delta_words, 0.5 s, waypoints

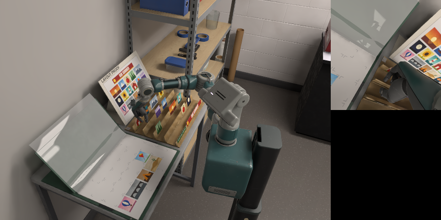R -89 989 1159, 39 91 -16, -77 41 48, 9, tips 15 30 124, 15 64 125, 7 43 74, -9 40 66, -21 39 59. Base. Camera 1084, 2 62 78, 100 -3 0

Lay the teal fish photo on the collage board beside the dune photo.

R left 8 down 7 away 138 tipaway 5 cw 1 tipleft 11 open 1t500500500i500500500m500500500r500500500l500500500 B500500500
